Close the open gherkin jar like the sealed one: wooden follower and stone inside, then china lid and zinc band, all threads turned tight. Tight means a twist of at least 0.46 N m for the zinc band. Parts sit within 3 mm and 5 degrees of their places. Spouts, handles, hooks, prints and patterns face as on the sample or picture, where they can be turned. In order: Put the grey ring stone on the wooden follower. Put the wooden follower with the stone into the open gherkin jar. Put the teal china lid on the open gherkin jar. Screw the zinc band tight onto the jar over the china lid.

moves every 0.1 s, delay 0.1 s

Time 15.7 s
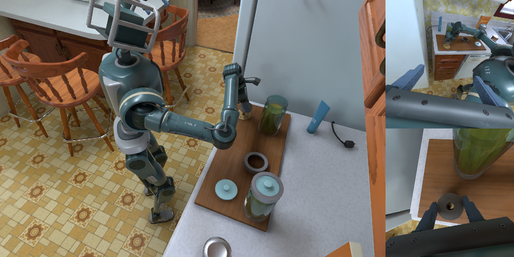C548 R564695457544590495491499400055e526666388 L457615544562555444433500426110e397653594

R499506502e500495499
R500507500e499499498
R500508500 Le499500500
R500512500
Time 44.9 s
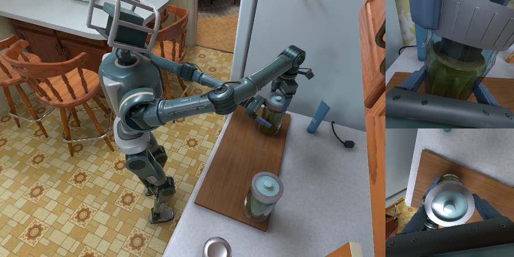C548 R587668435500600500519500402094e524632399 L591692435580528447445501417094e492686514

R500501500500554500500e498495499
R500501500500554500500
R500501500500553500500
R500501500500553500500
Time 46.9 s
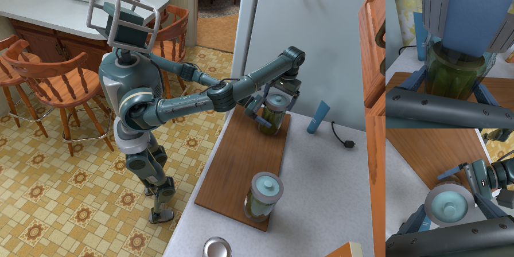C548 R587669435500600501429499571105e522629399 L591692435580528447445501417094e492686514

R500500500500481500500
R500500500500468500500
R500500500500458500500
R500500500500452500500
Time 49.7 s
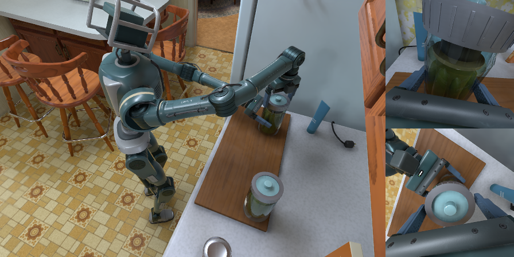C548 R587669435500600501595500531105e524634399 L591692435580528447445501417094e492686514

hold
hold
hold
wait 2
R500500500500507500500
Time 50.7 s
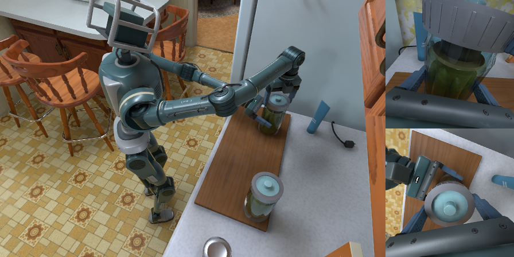C548 R587669435500600501600500505095e524633399 L591692435580528447445501417094e492686514

R499500500500550501500
R499500500500550501500
R499500500500550501500
R499500500500551501500
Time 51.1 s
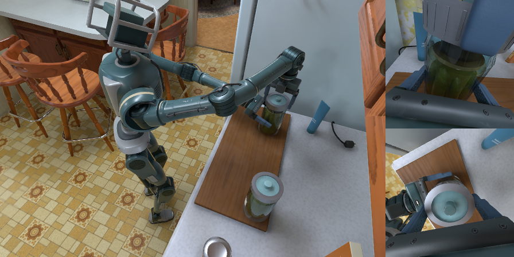C548 R587669435500600500576500436095e524633398 L591692435580528447445501417094e492686514

R500500500500551501500
R500501500500550501500
R500501500500550500500e498495500
R500501500500551500500
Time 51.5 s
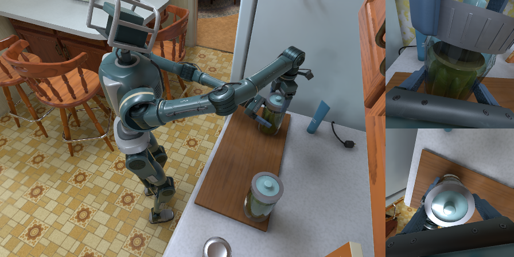C548 R587669435500600500511500401095e524633399 L591692435580528447445501417094e492686514

R500501500500551500500
R500501500500550500500
R500501500500550500500
R500501500500546500500
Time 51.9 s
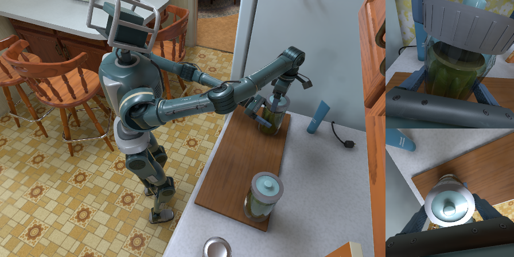C548 R587669435500600500439500421095e523631399 L591692435580528447445501417094e492686514

R500501500500538500500
R500501500500529500500
R500501500500521500500
R500501500500513500500
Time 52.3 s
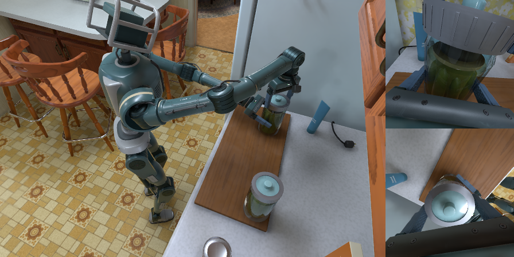C548 R587669435500600500405500468095e523630399 L591692435580528447445501417094e492686514

R500501500500506500500
hold
hold
R500501500500513500500
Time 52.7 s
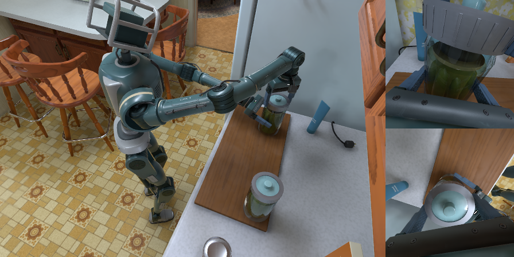C548 R587669435500600500402500480095e523630399 L591692435580528447445501417094e492686514

R500501500500525500500
R500501500500519500500
hold
hold
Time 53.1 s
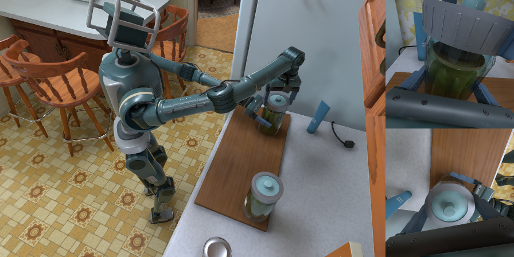C548 R587670435500600500400500504095e523630399 L591692435580528447445501417094e492686514

R500500500500513500500
R500501500500525500500
R500500500500519500500
hold
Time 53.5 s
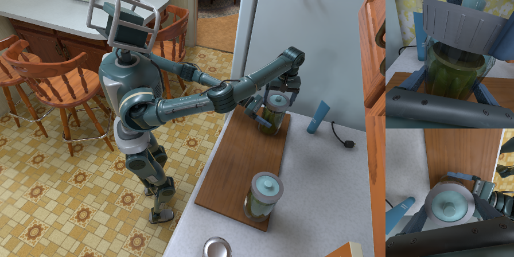C548 R587670435500600500403500524095e523630399 L591692435580528447445501417094e492686514

hold
R500500500500514500500
R500500500500525500500
R500500500500519500500
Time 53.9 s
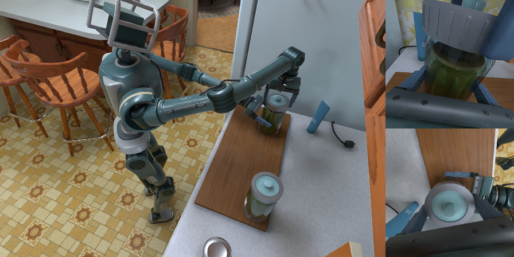C548 R587670435500600500407500537095e523630399 L591692435580528447445501417094e492686514

L501500501
R500500499
hold
hold
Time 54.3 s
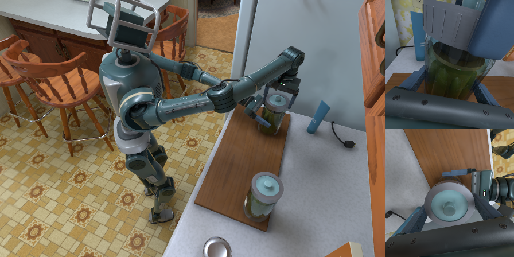C548 R587670435500600500413500548095e523630399 L591692435578528444442501419094e493685516

L502500501500496500517
hold
hold
hold
R500500500500498501500
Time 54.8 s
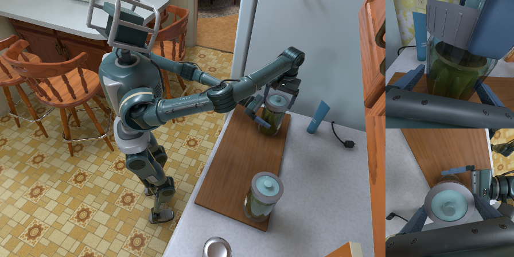C548 R587670435500600500415500552095e523630399 L591692435579528446444501417110e492685515

R500500500500486501500
R500499500500472500500
R499499501501459500500
R499499501501451500500
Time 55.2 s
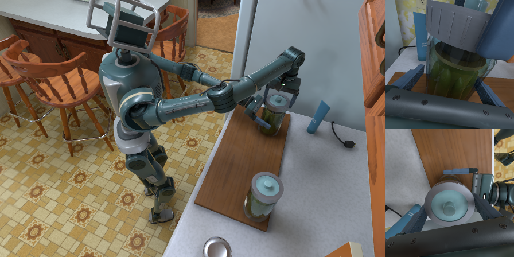C548 R587670434500600500406500533095e523630399 L591692435580528447444500417110e492686514

R500499501501447500500
R500499500500446500500e500499502
R500499500500446500500
R499499500500446500500
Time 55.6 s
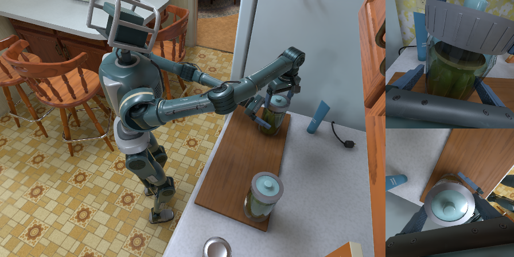C548 R587670434500600501406500467095e523631399 L591692435580528447445500417110e492686514

R500499500500446500500
R500499500500447500500
R499498501500447500500
R499498500500446500500
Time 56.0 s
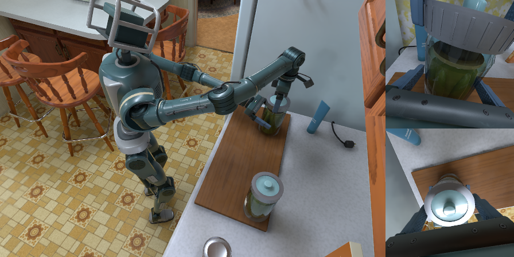C548 R587670434500600500469500405095e523632399 L591692435580528447445501417110e492686514

R500498500500446500500
R500499500500448500500
R499499501501455500500
R499500500501466500500
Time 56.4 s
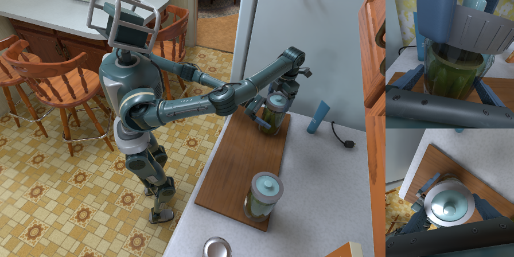C548 R587670435500600500547500412095e524633399 L591692435580528447445501417110e492686514

R499500500500481500500
R500500500500493500500
hold
hold
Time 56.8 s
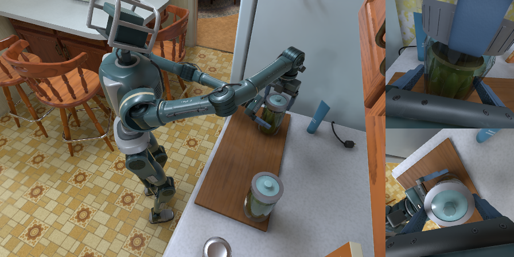C548 R587670434500600500573500432095e524633399 L591692435580528447445501417110e492686514

R500500500500500500515
hold
hold
hold
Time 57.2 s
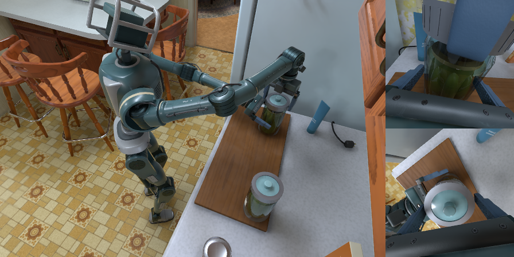C548 R587670434500600500573500432106e524633399 L591692435580528447445501417110e492686514

R500499500 L499499501
R500495500 L496498503
R499489500 L492498506
R497480500501500499500 L486495510
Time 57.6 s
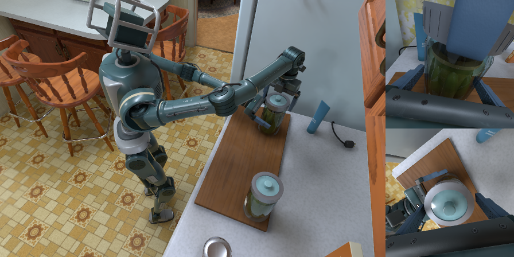C548 R587669434500600500573500432110e524633399 L591692435580528447445501417110e492687515

R492474499501500497500 L480493513
R483477497501500494500e489485473 L477492515e495508526
R474484495501500492500 L477492515
R467489493502501490500 L477492515
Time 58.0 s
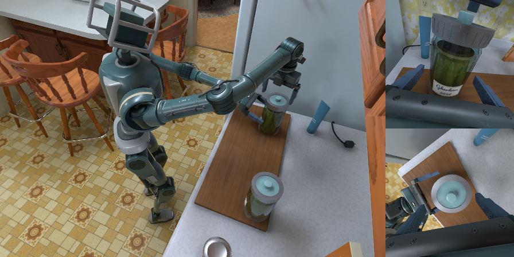C548 R583659434505600501573497432110e521628394 L583689441580528447445501417110e490691525

R463490492502500489500 L478492515
R465491493502500489500 L482493513
R470492495502500490500 L487496509
R478494496501500493500 L494498505
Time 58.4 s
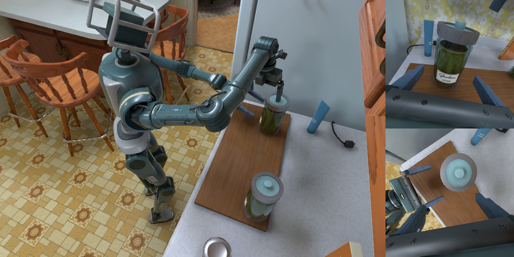C548 R568655431521598504572487432110e512627374 L573686447580528447445501417110e487694534

R485497497501500496500
R493499499 L500500500
hold
R500500500
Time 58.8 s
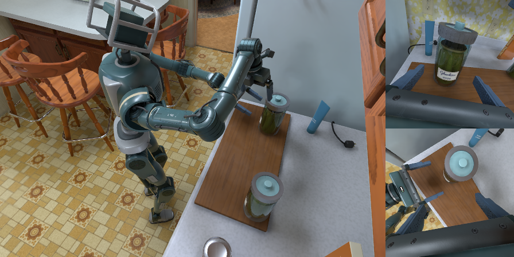C548 R561653430529596506570482431110e508627367 L571686448580528447445501417110e487695535

hold
hold
R500500500
hold
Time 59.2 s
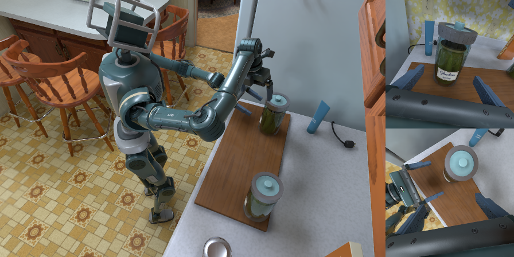C548 R561653430529596505571483431110e508627367 L571686448580528447445501417110e487695535

hold
hold
hold
hold
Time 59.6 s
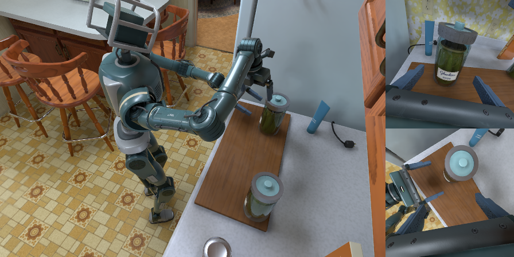C548 R561653430529596505571483431110e508627367 L571686448580528447445501417110e487695535

done
